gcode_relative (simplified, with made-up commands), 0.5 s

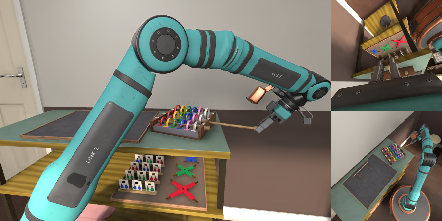R 286 -756 40, 36 50 -79, -81 59 0, 16. Camera -340 -292 314, 95 -13 -27, -14 -99 -3

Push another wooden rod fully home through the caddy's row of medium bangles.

G91 G1 X24.1 Y32.4 Z0.6 A-0.4 B-0.2 C0.0 S0.4
